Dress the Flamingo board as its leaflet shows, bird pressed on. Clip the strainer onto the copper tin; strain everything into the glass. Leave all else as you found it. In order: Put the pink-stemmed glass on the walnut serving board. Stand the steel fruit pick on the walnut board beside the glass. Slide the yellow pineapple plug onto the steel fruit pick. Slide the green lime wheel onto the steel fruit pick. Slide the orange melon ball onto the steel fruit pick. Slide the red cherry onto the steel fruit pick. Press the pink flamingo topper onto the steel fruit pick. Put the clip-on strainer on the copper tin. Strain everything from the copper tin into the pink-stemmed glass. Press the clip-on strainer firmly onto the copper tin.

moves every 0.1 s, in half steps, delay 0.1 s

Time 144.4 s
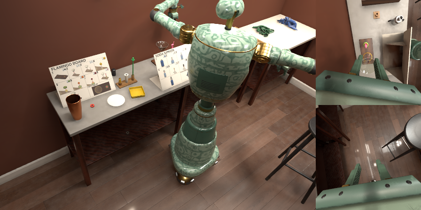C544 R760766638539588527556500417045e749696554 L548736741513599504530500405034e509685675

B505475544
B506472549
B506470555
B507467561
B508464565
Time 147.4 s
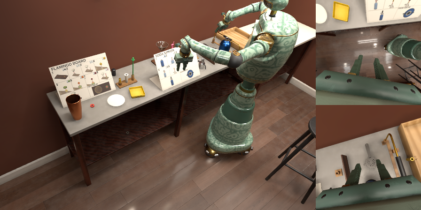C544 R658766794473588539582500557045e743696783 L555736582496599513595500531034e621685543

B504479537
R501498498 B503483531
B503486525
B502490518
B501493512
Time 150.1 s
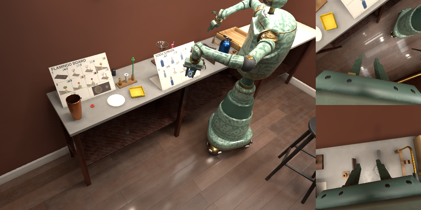C544 R641766797468588535574500567045e724696798 L569742575491599511597511480034e641689542

L507520509491568512500
L507520509491574514500e508520495
L508520512490578515500e511524493
L510520512488580515500
L510518512487584517500
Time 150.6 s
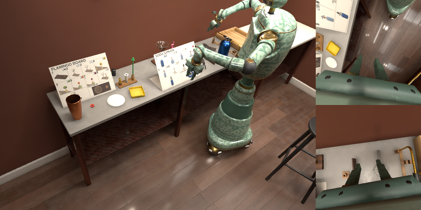C544 R641766797468588535574500567045e724695798 L570748578486598510563517425034e643693541

L508516512485586516500
L510516512483588517500
L510516512483590517500e514516492
L510516512482592519500e516518491
L510514512480592520500e516514491
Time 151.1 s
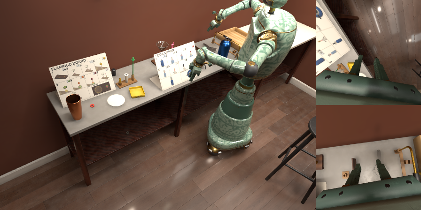C544 R641766797468588535574500567045e724696798 L573752581479597510489508401034e646696539

L512510513477594521500e516510491
L512508513476594519500e516510491
L511506515475594521500e516508491
L511506515474594522500e515508493
L511504515473592522500e515508493
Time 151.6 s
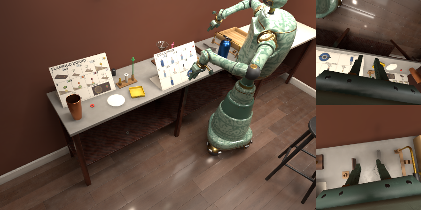C544 R641766797468588535574500567045e724696798 L576755585470595511419481444034e650699537

L511502515471590521500e513508494
L511502515470590523500e513506494
L511500515470586523500e513504494
L513498516468584522500e516502491
L513496516468582522500e513502494
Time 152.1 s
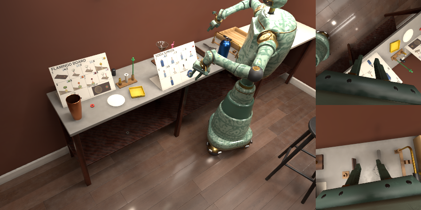C544 R641766797468588535574500567045e724696798 L578756589462592513412460525034e654701535

L513496516468580522500e515504493
L511496515468576522500
L511496515469570520500
L511494517471566521500
L513494516473562520500e513500494
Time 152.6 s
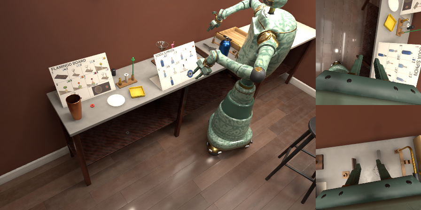C544 R641766797468588535574500567045e724696798 L581755593455588516458463583034e657701533

L512494513473560520500e512502496
L510494512474554518500e508500497
L510492514477548517500e505498498
L508494512477544515500e505500498
L509494510481538512500e505498498
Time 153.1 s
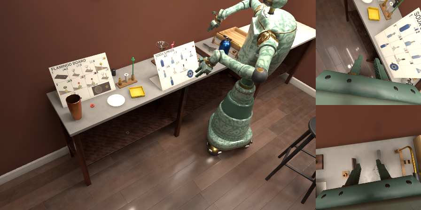C544 R641766797468588535574500567045e724696798 L584753597450584520509482598034e660701532

L507494509483534511500e505500498
L507496509488528510500
L506496507490522509500
L505498504491516507500
L503498503494512504500
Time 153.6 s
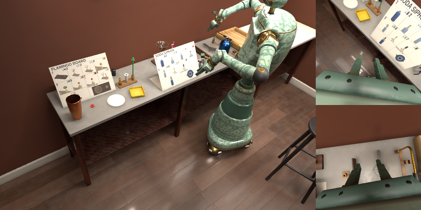C544 R641766797468588535574500567045e724696798 L586752599448582522535497594034e661700531

L501498503497506503500
hold
L500500500500500500500
hold
hold
R504508501
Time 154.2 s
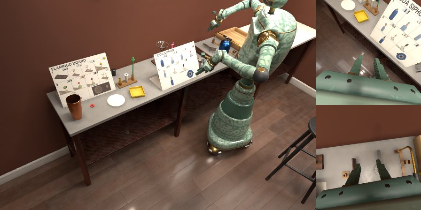C544 R641766797468588535574500567045e724696798 L586752599447582522539500592034e661700531

R507520505500502500500
R513542511498504499500
R516560515498504499500
R523578519498506499500
R526588523499508497500
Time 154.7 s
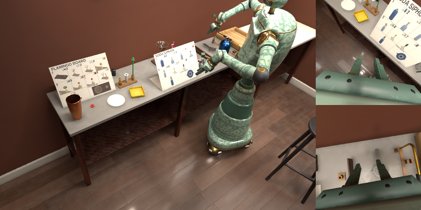C544 R643776799470589535576500565045e724697798 L586752599447582523539500592034e661700531

R528592523499508497500
R526592521498506499500
R525582520498506499500
R521568519
R515546512500504500500
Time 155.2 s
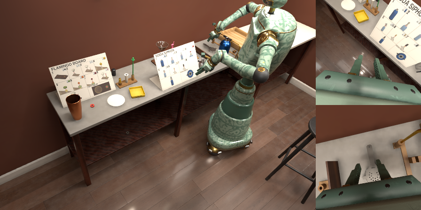C544 R650799805474590535580500560045e722706797 L586752599447582522539500592034e661700531

R509528505
R505512504
R503506503
hold
hold
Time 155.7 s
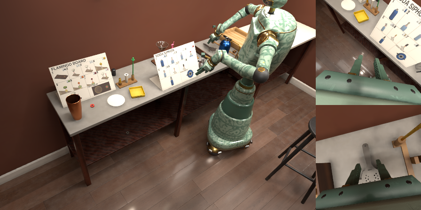C544 R651805807474590535581500559045e721710796 L586752599447582522539500592034e661700531

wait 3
R497506503
R492516505
R485530511
R482540519
R486542514
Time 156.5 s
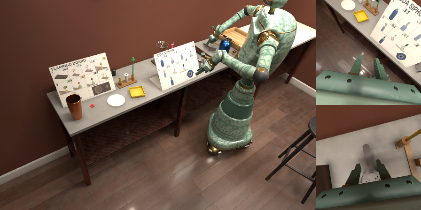C544 R649810809474590535581500559045e719713795 L586752599447582522539500592034e661700531

R493540506
R500532500
R502522501
R500512500
hold
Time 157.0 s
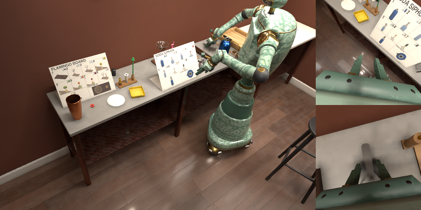C544 R648818810474590535581500559045e716720792 L586752599447582522539500592034e661700531

hold
hold
R500498500501500498460
R500498500501500498460
R501500498500500500470
hold
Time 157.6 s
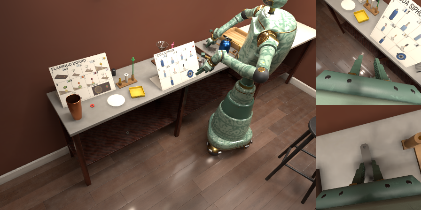C544 R648818810475590536581499559021e715720792 L586752599447582522539500592034e661700531

hold
R502500501
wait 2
L502498501
R500498500
R500488500
R498472499
R492450488500496500500
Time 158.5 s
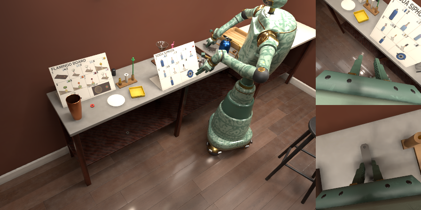C544 R648818810474590535581500559021e716720792 L586752599447582522539500592034e661700531

R484438475500490500500
R469444456498478499500
R454454440498466499500
R448464429498462499500
R447466424497462501500
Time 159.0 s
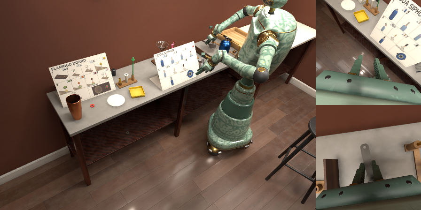C544 R642805802470590531571500570021e717713794 L586752599447582522539500592034e661700531

R451466421497462501500
R457466422497460501500
R461466417497460501500
R467468417498462499500
R476468416498462499500
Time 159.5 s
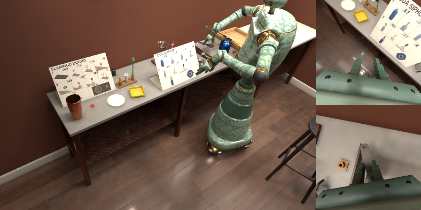C544 R630796781461590517543501591021e712714794 L586752599447582522539500592034e661700531

R481466414497462501500
R491466411497462501500
R495468411498462499500
R501468406498460499500
R504468405499460502500
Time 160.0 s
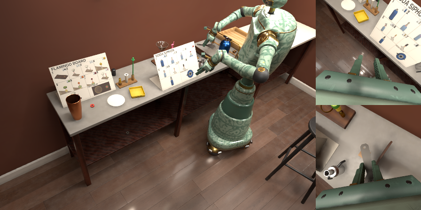C544 R625787759457590502510502600021e708716793 L586752599447582522539500592034e661700531

R507466407499460502500
R510466405500462500500
R510468405500462500500
R512470406500462500500
R514468407498460499500
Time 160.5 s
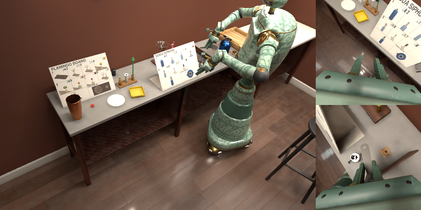C544 R627779734458590488475501597021e701718791 L586752599447582522539500592034e661700531

R516468406500460500500
R518470406500460500500
R520470407500462500500
R522470408500462500500
R524470409500462500500
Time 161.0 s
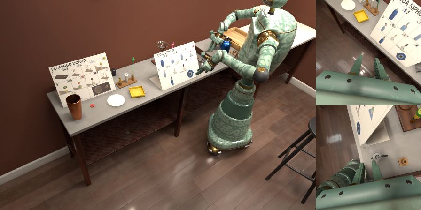C544 R631771710465590474443501582021e689722785 L586752599447582522539500592034e661700531

R525470411502462501500
R526474420502466501500
R521480439500474500500
R513488460498482499500
R507494481
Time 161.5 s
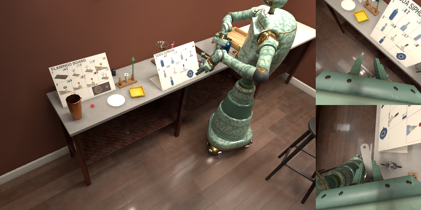C544 R637765689473590466421500561021e675724775 L586752599447582522539500592034e661700531

R504498495500498500500
hold
hold
hold
B501502500
B502504499
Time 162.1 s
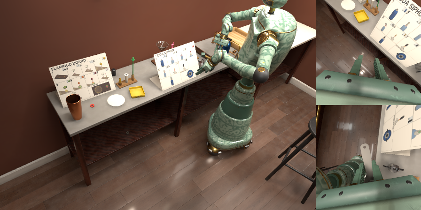C544 R638764686475590464418500558021e673724774 L586752599447582522539500592034e661700531

B504508498
B506512497
B507515496
B509518496
R500498500 B511522495
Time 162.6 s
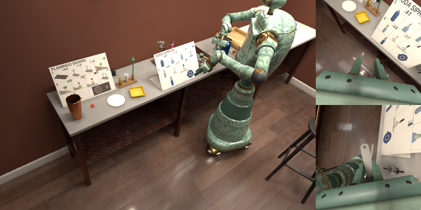C544 R635764683474590464419500558021e671724770 L582752596447582523540500592034e657700528

B513525494
B514528493
B515531493
B517535492
B519538491
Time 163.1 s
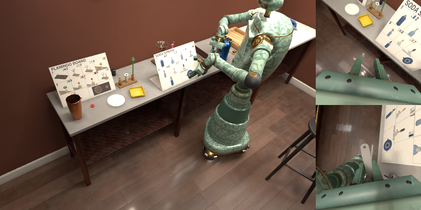C544 R625764673474590465420500560021e664724760 L571752588448582524542500591034e644700517

B521541490
B522543490
R500500500 B523546490
B524549489
B526551488
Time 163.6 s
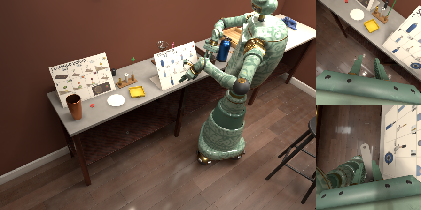C544 R610764658472590466422500563021e652724743 L553752574449582526545500589034e624700501

B528554487
B528556486
B529557486
B531560486
B531562486
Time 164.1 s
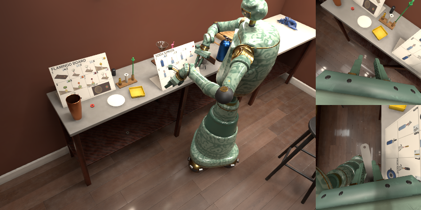C544 R590764638471590467425500567021e635724722 L529752558450582528549500587034e596700482

B532564485
B533566484
B534567484
B534567484
B535569484
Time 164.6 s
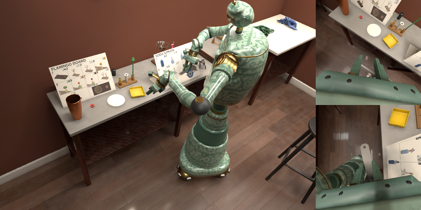C544 R565764617469590469429500570021e615724697 L500752539452582531554500584034e562700460

B535570484
B536570484
B537571483
B536571483
B536572483
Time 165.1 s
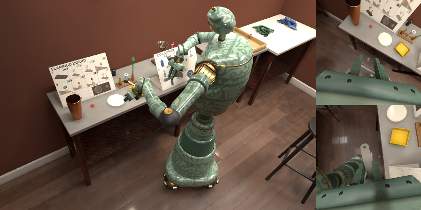C544 R536764595467590471433500575021e591724673 L466752521454582534559500581034e524700439

B536571484
B537571483
B536570483
B536571483
B536571484
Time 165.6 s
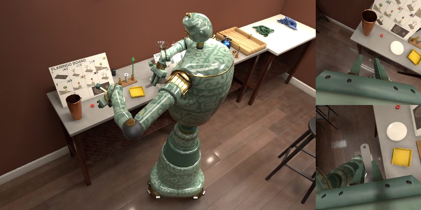C544 R505764574466590473438500579021e564724648 L431752505456582536563500577034e484700419

B536570484
B534568484
B534567484
B534567484
B532564485
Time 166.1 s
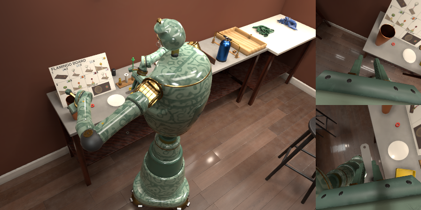C544 R474764556464590475443500582021e537724626 L396752492458582539568500573034e444700402

B532562485
B532562485
B530559486
B529558487
B528556487
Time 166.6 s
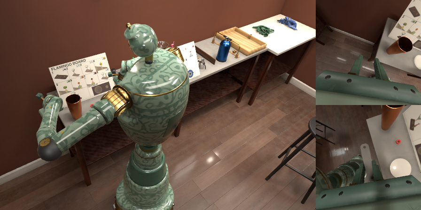C544 R445764541463590477447500585021e513724608 L364752481460582541572500570034e407700389

B527553487
B525550488
B524548489
B523546489
B522543490
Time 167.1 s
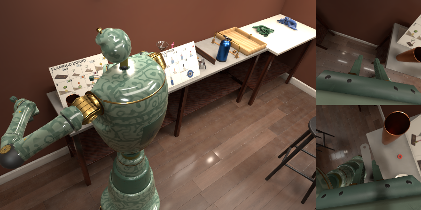C544 R421764530462590479451500587021e491724594 L337752474462582543575500566034e376700380

B520540491
B518537492
B517534492
B515530493
B514528493
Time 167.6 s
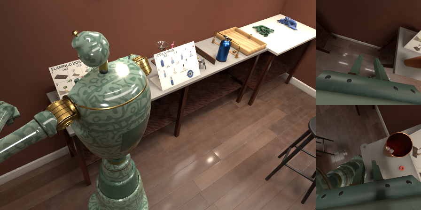C544 R402764522461590480454500589021e474724584 L316752469463582544577500564034e352700374

B512525494
B511521495
B509517496
B507514497
B505511497
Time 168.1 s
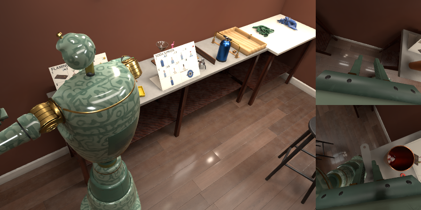C544 R390764518461590481456500590021e464724578 L304752466464582545578500562034e337700371

B503507498
B502504499
hold
hold
hold
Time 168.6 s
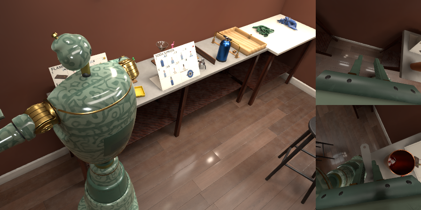C544 R387764517461590481456500590021e461724577 L300752466465582545579500562034e333700370

hold
R492502505501500498500
R481504516501500496500
R465510532503500493500
R450514543505500491500
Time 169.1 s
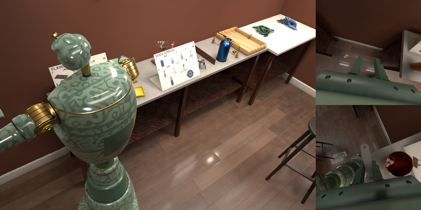C544 R385765519462591481456500590021e460724577 L300752466465582545579500562034e333700370

R435518552506500489500
R432518556507500488500
R433518558507500488500
R437518553509500488500
R456524537
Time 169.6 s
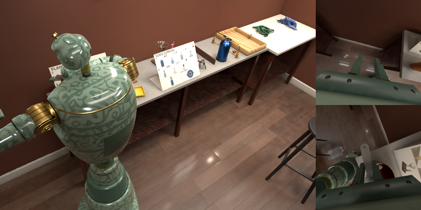C544 R368770533473595486456501590021e448720575 L300752466464582545579500562034e333700370

R478528519503502497500
R493528508
R499522502
R499514497
R497506497
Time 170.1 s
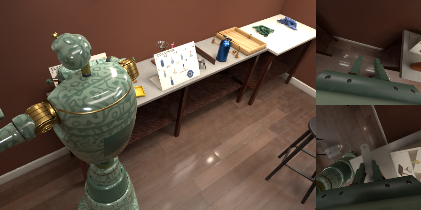C544 R364776537475596488457500590021e444722572 L300752466465582545579500562034e333700370

R494500498
R493498497
R495500496497498507500
R499500497495498513500
R502500501496500511500
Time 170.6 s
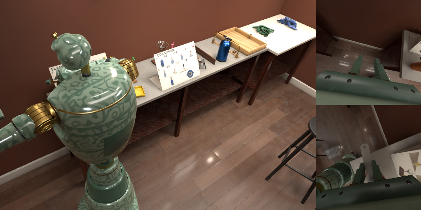C544 R362777536472595487456500590021e443723571 L300752466465582545579500562034e333700370

hold
hold
hold
hold
R501500498500500500514
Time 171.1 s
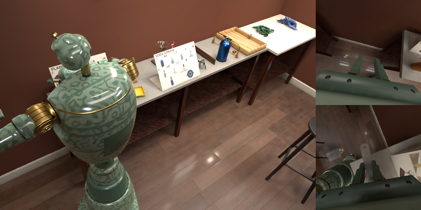C544 R362777536469594485456500590021e446724572 L300752466465582545579500562034e333700370

R500500500500500500513
hold
hold
hold
hold
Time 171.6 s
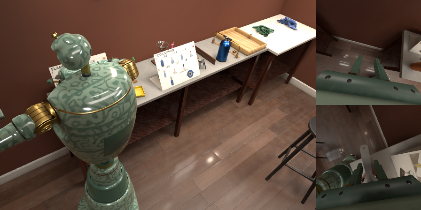C544 R362777536469594485456500590034e446724572 L300752466465582545579500562034e333700370

hold
hold
R503486499
R503472499499500502500
R506456502496500505500
